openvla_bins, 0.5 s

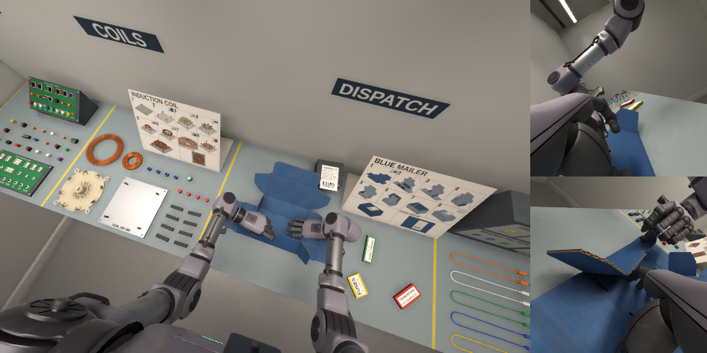R 186 262 897, 0 39 92, -99 -14 6, 96, tips 15 -38 106, 29 132 105, 5 133 105, -19 133 102, -45 124 83. L 5 248 842, 47 59 66, -80 -4 60, 29, tips 18 -16 108, 24 -77 110, 5 -44 74, -11 -40 66, -27 -38 60. Base. Camera 1788, 0 -36 -93

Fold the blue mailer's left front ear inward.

128 128 128 128 128 128 255 128 128 128 128 129 127 128 128 128 128 128 128 128 128 128 87 104 129 153 121 70 83 126 130 127 128 128 128 128 128 128 128 128 128 128 128 128 128 128 128
